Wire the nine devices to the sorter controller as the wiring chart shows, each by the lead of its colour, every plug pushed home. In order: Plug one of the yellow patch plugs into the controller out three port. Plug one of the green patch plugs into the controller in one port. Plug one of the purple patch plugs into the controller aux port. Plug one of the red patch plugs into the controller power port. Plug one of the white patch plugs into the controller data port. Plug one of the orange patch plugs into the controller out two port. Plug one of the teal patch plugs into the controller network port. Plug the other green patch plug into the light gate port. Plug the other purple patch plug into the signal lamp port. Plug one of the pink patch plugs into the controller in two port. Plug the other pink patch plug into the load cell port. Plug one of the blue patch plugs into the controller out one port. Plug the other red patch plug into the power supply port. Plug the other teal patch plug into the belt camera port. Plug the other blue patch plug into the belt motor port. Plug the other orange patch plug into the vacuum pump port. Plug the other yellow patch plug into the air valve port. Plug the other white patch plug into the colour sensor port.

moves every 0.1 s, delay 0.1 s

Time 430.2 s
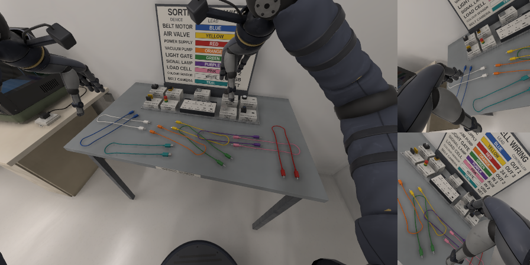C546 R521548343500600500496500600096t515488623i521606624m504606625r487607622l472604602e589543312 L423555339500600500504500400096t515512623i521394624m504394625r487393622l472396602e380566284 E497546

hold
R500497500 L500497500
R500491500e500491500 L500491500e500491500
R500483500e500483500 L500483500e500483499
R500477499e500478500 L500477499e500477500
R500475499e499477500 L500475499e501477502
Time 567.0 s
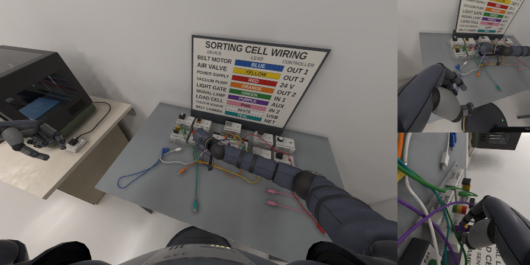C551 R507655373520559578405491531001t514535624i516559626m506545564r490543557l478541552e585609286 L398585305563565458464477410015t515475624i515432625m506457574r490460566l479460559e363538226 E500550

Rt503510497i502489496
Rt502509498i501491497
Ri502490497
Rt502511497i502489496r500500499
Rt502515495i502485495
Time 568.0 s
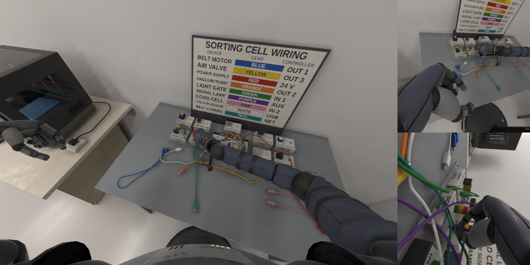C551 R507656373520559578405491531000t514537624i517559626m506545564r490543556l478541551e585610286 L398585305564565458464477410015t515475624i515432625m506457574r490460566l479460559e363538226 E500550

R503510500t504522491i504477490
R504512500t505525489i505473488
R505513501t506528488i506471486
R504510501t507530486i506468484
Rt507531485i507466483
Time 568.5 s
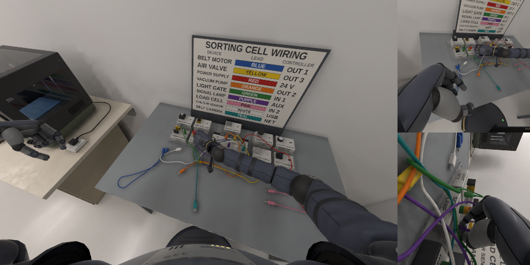C550 R507660373520558579405491531000t511538624i516559626m506545563r490543556l478541551e584612284 L398585305564565458464477410015t515475624i515432625m506457574r490460566l479460559e363538226 E500550

R503504501
R501500502
R500500502
hold
hold
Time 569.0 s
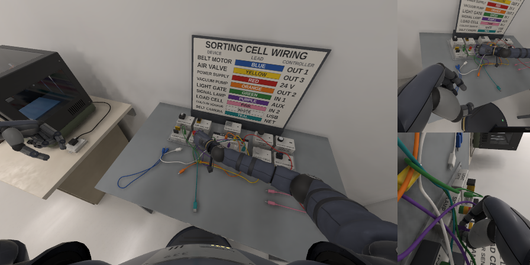C551 R507659373520559578405491531000t512538624i516559626m506545563r490543556l478541551e584611284 L398585305564565458464477410015t515475624i515432625m506457574r490460566l479460559e363538226 E500550

Ri507467483
Rt506522490i505475488m500500502r500499502l500499501
Rt504505497i502493496m500500504r500498506l501499503
Rt503492500i500505499m500497508r500498505l501498507
Rt502491501i499507500m500499509r500498507l501499505
Rt503490501i499507500r500499505
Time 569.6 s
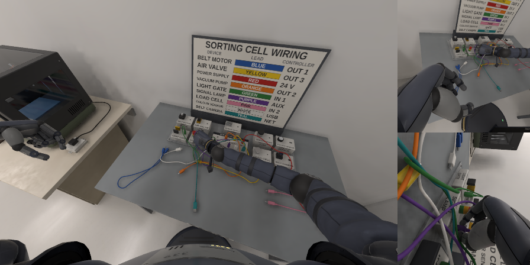C551 R507659373520559578405491531003t514534623i516561625m506543569r490541561l479539555e584611285 L398585305564565458464477410015t515475624i515432625m506457574r490460566l479460559e363538226 E500550

Rt502492501l500500502
Ri500501500m500500502r500500502
R500498499l500500502
R499493494i500499500
R498487488t500499500l500500501
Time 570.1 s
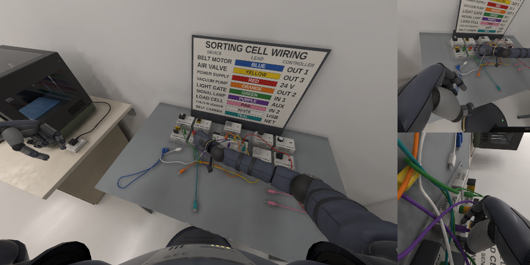C551 R507659372520559578405491531014t516526624i515566625m507543574r490540566l479539559e584611284 L398585305564565458464477410015t515475624i515432625m506457574r490460566l479460559e363538226 E500550

R496480480t499500500
R496472475t499498500i500502500
R503463473499501501500e521489499
R513457473496502503500t499499500
R527457475491505507500t500501500
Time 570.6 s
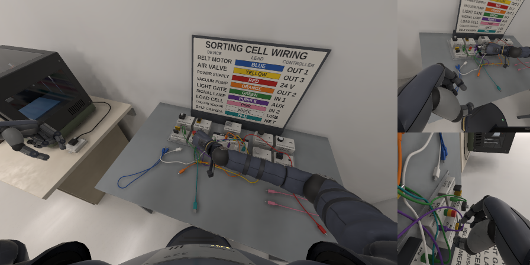C551 R507644360520560577406490532016t515524624i516567625m507543574r490540566l478539559e592608283 L398585305564565458464477410015t515475624i515432625m506457574r490460566l479460559e363538226 E500550

R539460476485507511500
R545463475482508512500t500501500
R546465475482509513500
R547467476481510513500
R549468476481510513500e544454473
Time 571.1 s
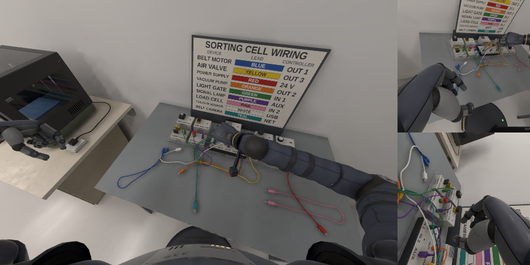C551 R528624345514583554414482549015t515525624i516568625m507543574r490540566l478539559e614594276 L398585305564565458464477410015t515475624i515432625m506457574r490460566l479460559e363538226 E500550

R549469476481510514500e542449466
R550471476480510514500
R551472475480510514500
R552472476480510515500
R552473476479510515500
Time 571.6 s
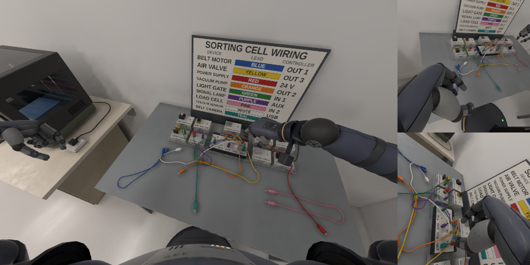C551 R555609329497598520430484569015t515525624i516568625m507543574r490540566l478539559e635567256 L398585305564565458464477410015t515475624i515432625m506457574r490460566l479460559e363538226 E500550

R552473477479511515500
R551474478480511515500
R551476479480511515500
R550477480480511515500
R548479480479510516500
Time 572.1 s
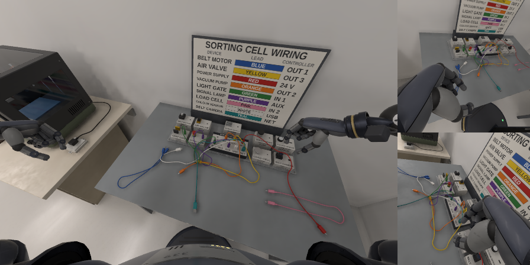C551 R581595314470594486448496586015t515525624i516568625m507543574r490540566l478539559e638543230 L398585305564565458464477410015t515475624i515432625m506457574r490460566l479460559e363538226 E500550

R545481481479510516500
R542483483480511515500
R535487486480510514500
R527491489481509514500
R515496495488506509500
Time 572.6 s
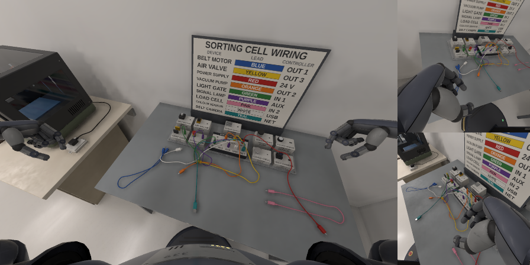C550 R601585303440571463463517591015t515525624i516568625m507543574r490540566l478539559e636536222 L398585305564565458464477410015t515475624i515432625m506457574r490460566l479460559e363538226 E500550

hold
R500499501499500500500
R500499500
L501501502500500501500t500496500i500503500
L510504510504499506500t500495500i500504500
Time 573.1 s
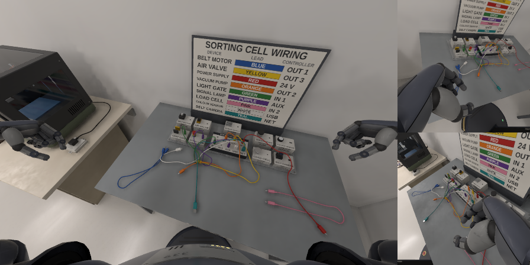C551 R604584302436565460465522591015t515525624i516568625m507543574r490540566l478539559e637537222 L398585305563565458464477410015t515475624i515432625m506457574r490460566l479460559e363538226 E500550

L521509520507499511500
L530517528508499514500t500496500i500504500
L534524533508498515500t500496500i500504500
L536528536509498514500i500504500
L536530537509499514500t500496500i500504500
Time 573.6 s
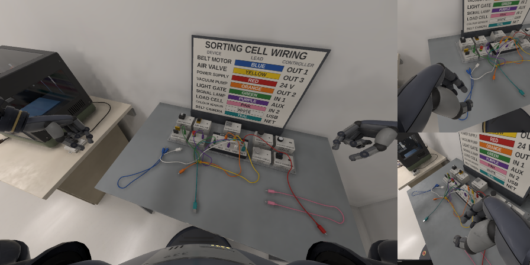C551 R604584302436565460465522591015t515525624i516568625m507543574r490540566l478539559e636537222 L411594319547582469470482406006t515468624i516438625m506457574r490460566l479460559e361543233 E500550

L536532536508499513500t499496500i500504500
L537533536508498513500i500504500
L537535535508498513500t500496500i501504500
L536535535508498512500t500496500i500505500e517537545
L534537535508498512500t500496500i500505500
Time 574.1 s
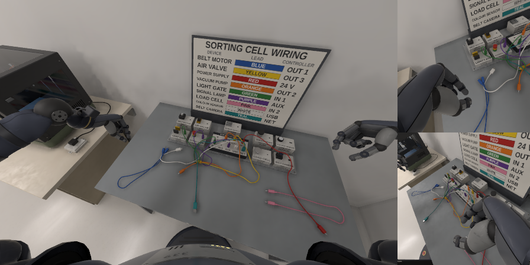C551 R604584302436565460466522591015t515525624i516568625m507543574r490540566l478539559e637537222 L430613339527595483476489404000t515463624i516443625m506457574r490460566l479460559e364564255 E500550

L533538534507499512500t500496500i500505500
L533540533507499511500t500498500
L532542532507499511500t501491497i502510497m500500499r500500499
L531545529506499510500t502479492i504521491m500500497r500500497l500500498
L528547527505499509500t503476490i505524489
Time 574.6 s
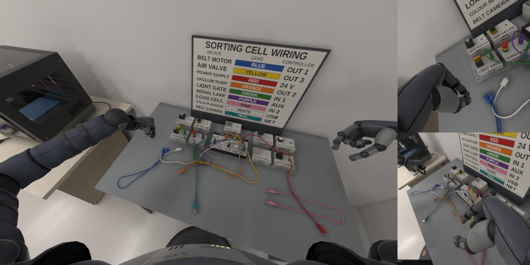C551 R604584302436565460466522591015t515525624i516568625m507543574r490540566l478539559e637537222 L448634358507600496479497402000t515459624i517448626m506457574r490460566l479460559e380583277 E500550

L523546523503499506500t501486495i502514494m500500497r500500497l501500497
L517543518502499503500t501496498i501504498m500500497r500500497e527519514
L510538511t501498499i501503499m500500497r500500497l501500498
L504530505i501503499m500500497r500500497l500500498
L500518501r500499498
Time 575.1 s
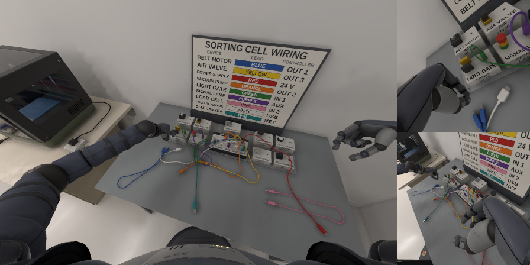C551 R604584302436565460466522591015t515525624i516568625m507543574r490540566l478539559e636537222 L458657368501600500480500402000t514459624i517448626m506457569r490460561l479460555e396596287 E500550

Lm500499499l500499499
Lr500499500
hold
L500502500
L500511500m500500501l500500501
L500520500t501497498i501503499
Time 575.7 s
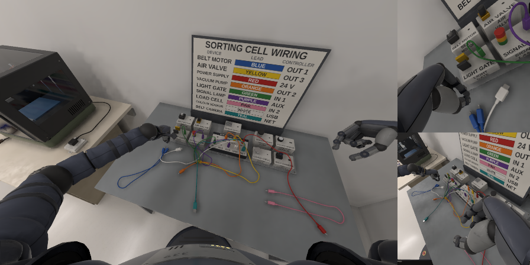C551 R604584302436565460466522591015t515525624i516568625m507543574r490540566l478539559e637537222 L458660368500600500480500402000t514459624i517448626m506456567r490459560l479459554e398598287 E500550

L500520500
L500516500
L500511500
L500507500
hold
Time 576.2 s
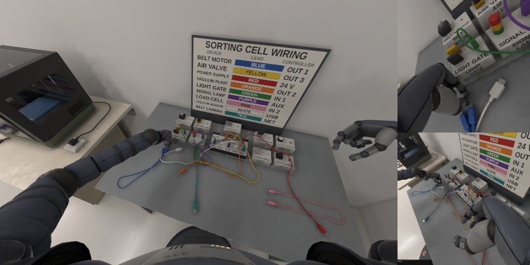C551 R604584302436565460466522591015t515525624i516568625m507543574r490540566l478539559e637537222 L458669368500600500480500402000t515459623i518448626m506456568r490459560l479459555e401601286 E500550

L500501499
L499501497
L497501494
L495501490500500501500
L494501487
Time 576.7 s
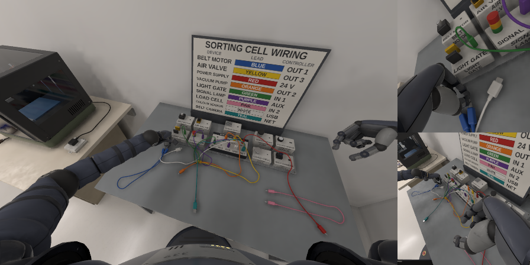C551 R604584302436565460466522591015t515525624i516568625m507543574r490540566l478539559e636537222 L458669367500600500480500402000t515459623i518448626m506456568r490459560l479459555e400601285 E500550

L494501485
L493501485
L493501486
L494501486
L495501488e491496494
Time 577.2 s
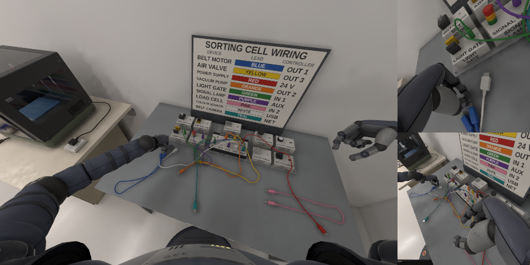C551 R604584302436565460465522591015t515525624i516568625m507543574r490540566l478539559e637537222 L454669360499600500480500402000t515459623i518448626m506456568r490459560l479459555e394601280 E500550

L496500492
L499496497
L501489501t500498499
L500473501t500503500i500498500m500501501r500500502l500501501
L499464499t500511501i499488501m500501504r500501504l501501503
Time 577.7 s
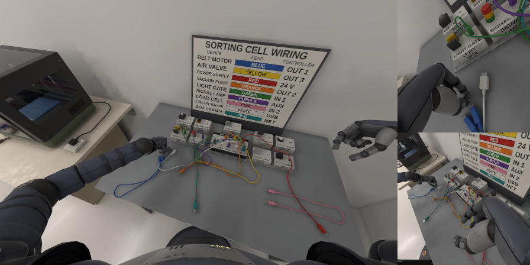C551 R604584302436565460465522591015t515525624i516568625m507543574r490540566l478539559e637537222 L453667356499600500480500402000t515459623i518448626m506456568r490459560l479459555e392599278 E500550

L499474498t500516501i498481501m500500505r500501505l500501504
Lt500514501i498484500m500500505r500501504l501501503
Lm500500502l500500502
Li499498499m500500501l500500501
Li499500500
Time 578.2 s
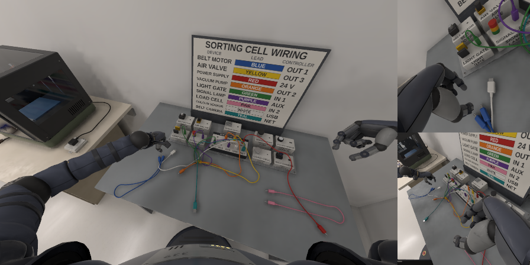C551 R604584302436565460466522591015t515525624i516568625m507543574r490540566l478539559e637537222 L453657356499600500480500402017t514475624i516430626m506457574r490460566l479461559e388596278 E500550

Lt501500500
L498492498t500499500
L493479494499500499500
L486468488498500497500t500499500
L479461481496501494500
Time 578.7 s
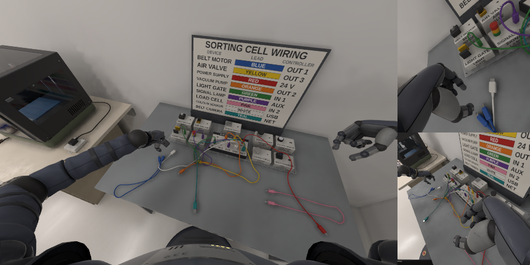C551 R604584302436565460465522591015t515525624i516568625m507543574r490540566l478539559e636537222 L452653355500600500480500402017t515476624i515430626m506457574r490460566l479461560e386594277 E500550

L473458476495501491500
L469458473494501489500e466458470
L468458472493501489500
L467458472493501489500
L467460471492501488500
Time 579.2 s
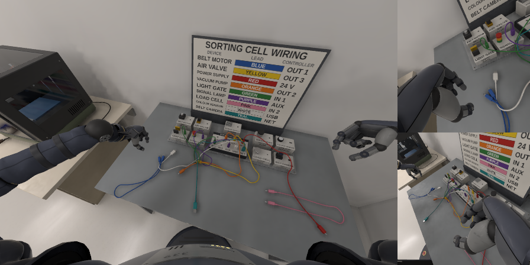C551 R604584302436565460466522591015t515525624i516568625m507543574r490540566l478539559e637537222 L438630342516598491478494403017t515475624i515430626m506457574r490460566l479461560e369575264 E500550

L467460470492502488500
L466461470493502487500
L465462470493501487500
L465462470492501487500
L465462470492501487500
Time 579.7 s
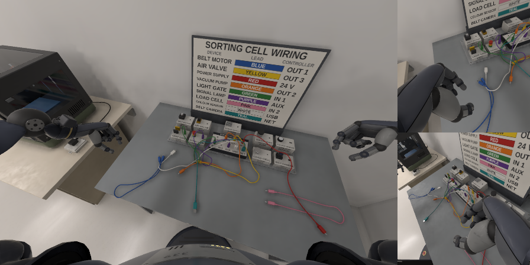C551 R604584302435565460465522591015t515525624i516568625m507543574r490540566l478539559e637537222 L420609325536590477474487404017t515475624i515430626m506457574r490460566l479461560e361551241 E500550

L465464471492501486500
L466466471491502485500
L469469474491502485500
L473475479491502485500
L482484486493501489500
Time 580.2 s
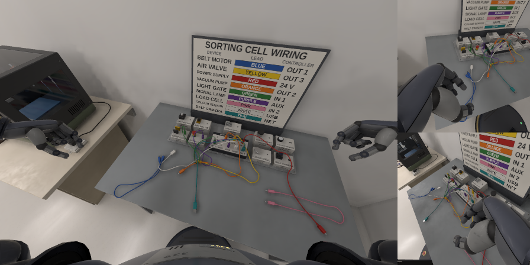C550 R604584302435565460465522591015t515525624i516568625m507543574r490540566l478539559e637537223 L402589309557574464467480408017t515475624i515430626m506457574r490460566l479461560e363537226 E500550

L492493494497501495500
hold
hold
hold
R499500500
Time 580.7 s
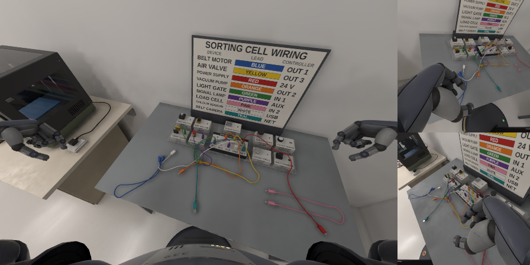C551 R604585302436565460466522591015t515525624i516568625m507543574r490540566l478539559e636537222 L398584305563566459464478410017t515475624i515430626m506457574r490460566l479461560e363537225 E500550

R497501502500499500500
R493503504500497499500 L499500500
R489506506500495498500
R485509508501493498500
R480511510501491498500
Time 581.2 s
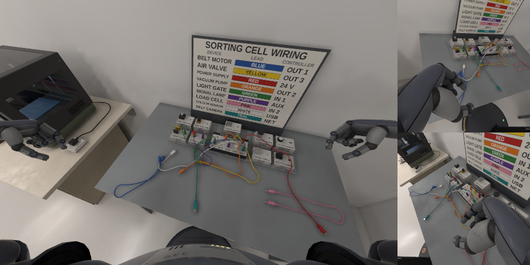C551 R600587304439566456461523589015t515525624i516568625m507543574r490540566l478539559e637539225 L398584305563566459464478410017t515475624i515430626m506457574r490460566l479461560e363537225 E500550

R475512512502489498500e503517523
R472514512503488498500e502519526 Le500503500
R469517512504488498500e501525526
R467518512505489500500e498530524
R466516512507490501500e496535522
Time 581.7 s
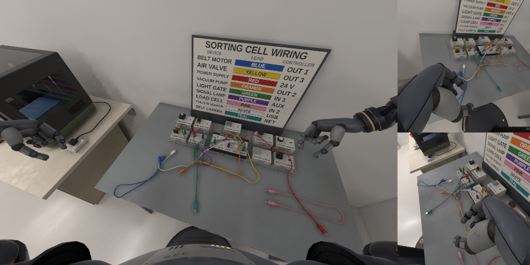C551 R586595311452571448443520580015t515525624i516568625m507543574r490540566l478539559e639550238 L398584305563566458464478410017t515475624i515430626m506457574r490460566l479461560e363537225 E500550

R466517510508492502500e494541519
R467518509508494504500e491546514
R470516509509497505500e488549508
R475516509509501505500e485550501
R482515507509504505500e481552493
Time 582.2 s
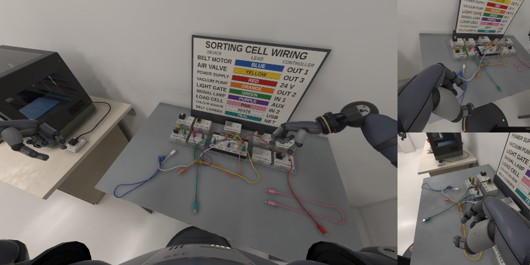C551 R568604317453575454434504575015t515525624i516568625m507543574r490540566l478539559e635573247 L398584305563566458464478410017t515475624i515430626m506457574r490460566l479461560e363537225 E500550

R489515506508508506500e477552486
R497517505507512506500e475550479
R506519503506515505500e472546473
R514520499504517503500e470540468
R521522495502519502500e470534464
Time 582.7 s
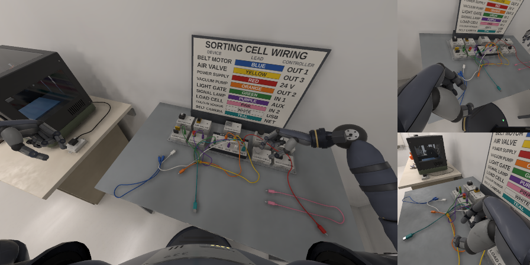C551 R566614320438575476451487586015t515525624i516568625m507543574r490540566l478539559e622601238 L398584305563565458464478410017t515475624i515430626m506457574r490460566l479461560e363537225 E500550

R527524491500520501500e469528462
R531526486498520500500e469522462
R533526482496520498500e470516463
R534525478495519497500e473511465
R532523476495518497500e475507468
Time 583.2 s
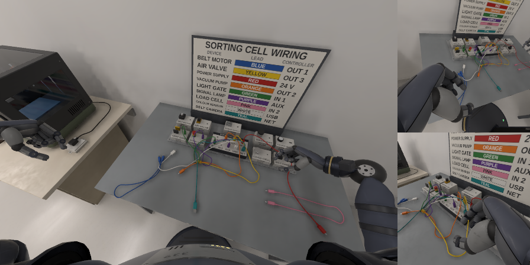C551 R582628314434575499488490599015t515525624i516568625m507543574r490540566l478539559e604616218 L398584305563566459464478410017t515475624i515430626m506457574r490460566l479461560e363537225 E500550

R529521476495516497500e478504472
R524517477495513497500e482501477
R519513480496510497500e486500482
R514510485497507498500e490500487
R509506491498504498500e495499493
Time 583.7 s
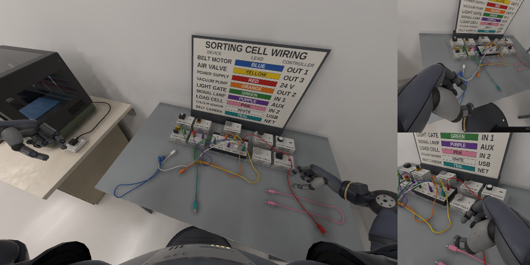C551 R596637301439578510514498599015t515525624i516568625m507543574r490540566l478539559e592618203 L398584305563566458464478410017t515475624i515430626m506457574r490460566l479461560e363537225 E500550

Re498499498
R501500499499500500500
R500500500
hold
hold
R498496492500502500500
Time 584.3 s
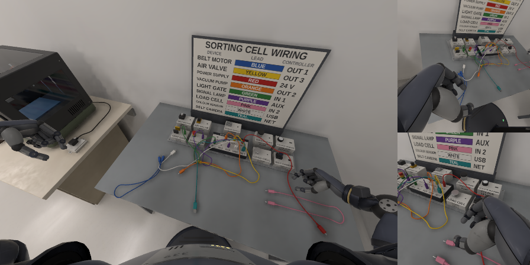C551 R597639300440579510516500599015t515525624i516568625m507543574r490540566l478539559e591618201 L398584305563566459464478410017t515475624i515430626m506457574r490460566l479461560e363537225 E500550

R496494483501504500500
R491510476501506499500
R488532474500506499500
R486543480500504500500e473495477
R487544488500502500500e488491482
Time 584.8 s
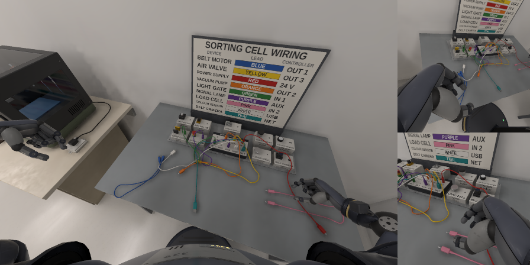C550 R594644291441580515524499597015t515525624i516568625m507543574r490540566l478539559e580617192 L398584305563566459464478410017t515475624i515430626m506457574r490460566l479461560e363537225 E500550

R490538494500501500500e498492488
R492530498e499497495
R495517500
R497506500
hold
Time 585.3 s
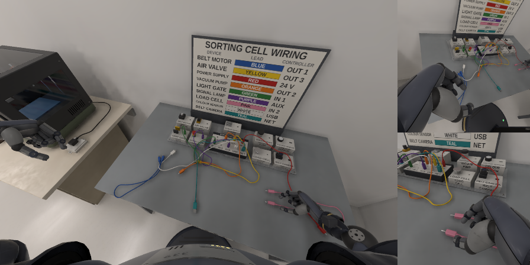C551 R589662287441579516526499597015t515525624i516568625m507543574r490540566l478539559e576614186 L398584305563566458464478410017t515475624i515430626m506457574r490460566l479461560e363537225 E500550

hold
hold
hold
R496508501500500501500
R492516501500500502500e502501502
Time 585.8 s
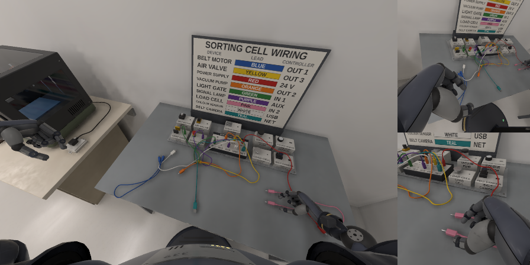C551 R588662287442579516526499597015t515525624i516568625m507543574r490540566l478539559e576614186 L398584305563566459464478410017t515475624i515430626m506457574r490460566l479461560e363537225 E500550

R491517502e508497500
R493513502
R495509501
R497505500
R498502500
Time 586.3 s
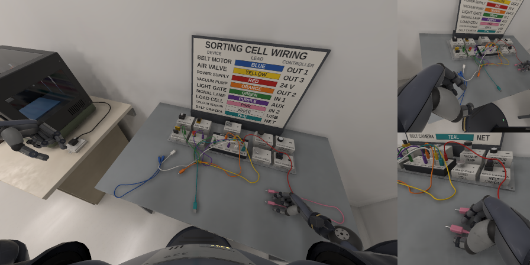C551 R584670288440578516526500597015t515525624i516568625m507543574r490540566l478539559e577615187 L398584305563566459464478410017t515475624i515430626m506457574r490460566l479461560e363537225 E500550

hold
hold
Rt500504500i500497500
Rt500505500i500496500
hold
Rt499505500i500496500
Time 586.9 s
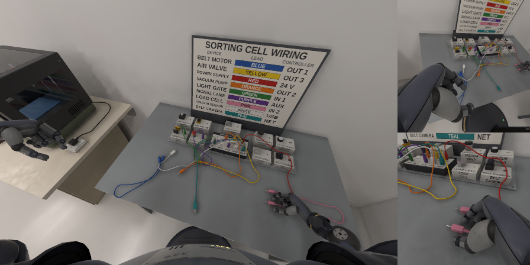C551 R584670288440578516526500597012t516527625i516566625m507543574r490540566l478539559e576615187 L398584305563566459464478410017t515475624i515430626m506457574r490460566l479461560e363537225 E500550

Rt499505500i500496500
Rt499505500i500496500
Rt499505500i500496500
Rt499505500i500496500
Rt499506499i501495500
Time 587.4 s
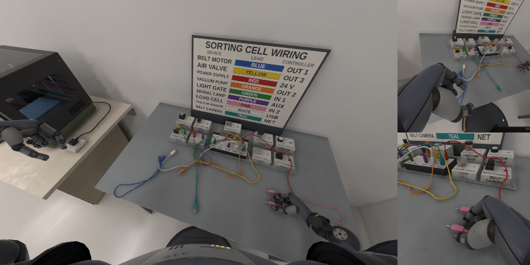C551 R584670288440578516526500597003t516534625i516560625m507543574r490540566l478539559e576615187 L398584305563566459464478410017t515475624i515430626m506457574r490460566l479461560e363537225 E500550

Rt499506498i501495498m500500499r500500499
Rt500512496i502489496m500500497r500500497l501500498
Rt500514495i502487495
Rt500509497i501492497m500500497r500500497l501501497
Rt500506498i501494498m500500497r500500497
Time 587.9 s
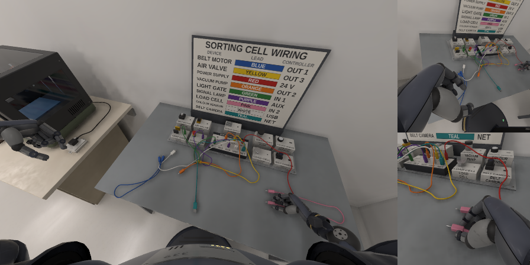C551 R584670288440578516526500597000t516536625i516559625m507543572r490540564l479539558e576615187 L398584305563566459464478410017t515475624i515430626m506457574r490460566l479461560e363537225 E500550

Rm500500497r500500497l500500498
Rm500500497r500500497l500500498
Rm500500497r500500497l500500498
R500499500
R499490501m500500497r500501498l500501498
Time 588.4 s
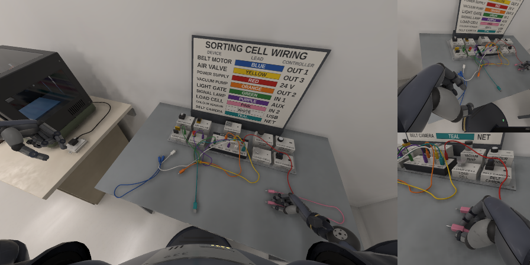C551 R584670288440578516526500597001t516535624i516559625m507544568r490540560l479540554e576615187 L398584305563566459464478410017t515475624i515430626m506457574r490460566l479461560e363537225 E500550

R498480503
R495471507
R491465512499499498500m500501499r499502499
R483461522497498490500t501507498i501493498e508505510
R476460531496498482500t501509497i501491497m500501499l500501499e504515523
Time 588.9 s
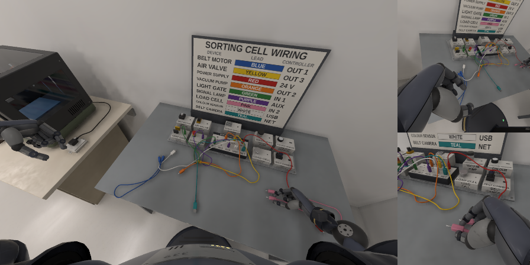C551 R582658292441579516526500597001t516535624i516559625m507544565r490541558l478541552e579613186 L398584305563566459464478410017t515475624i515430626m506457574r490460566l479461560e363537225 E500550

R472464536496499477500t501511497i501490497m500501499r500501499e501524538
R470470538496499476500t501512496i502488496m500500498e499530553
R470476539496499475500t501513495i502487495r500501499l500500499
R470480540496499475500t501515495i503485495
R470484541496499475500
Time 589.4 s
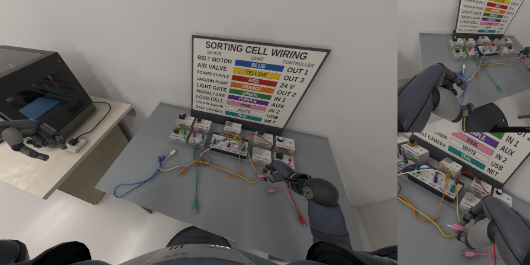C551 R568641310478597507522498597001t516536624i516559625m507545563r490543557l478542551e580626210 L398584305563566459464478410017t515475624i515430626m506457574r490460566l479461560e363537225 E500550

R469487541496499475500
R467490541496499475500
R466493542495499475500
R466496543495498475500t501512496i501488495
R466499543496498475500t501514495i501486494
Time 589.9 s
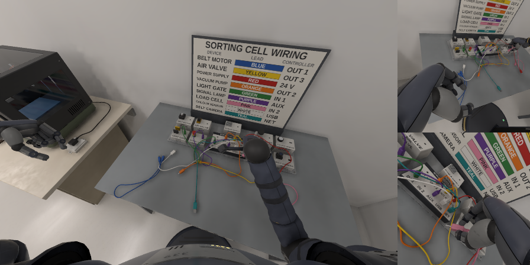C551 R552634333525597498520497598001t516536624i517559626m507545563r490543556l478542551e570631252 L398584305563566459464478410017t515475624i515430626m506457574r490460566l479461560e363537225 E500550

R466503543496498475500t501512496i501488495
R466506542496498476500t502514495i502486495
R468512539496498476500
R471519534497498478500e473474537
R481529523498499484500t501514495e486478529
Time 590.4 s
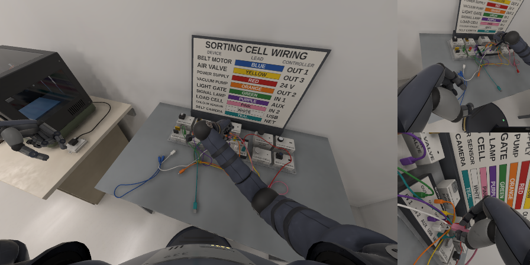C551 R535636356567573491515498599001t517536624i516559625m507545563r490543556l478542551e552620280 L398584305563566459464478410017t515475624i515430626m506457574r490460566l479461560e363537225 E500550

R493537511499499492500e495487516
R499536503499499498500e500495506
R501528500t500515495i502485495e502497504
R501516499e502499502
Rt500513496i502487496e502500500
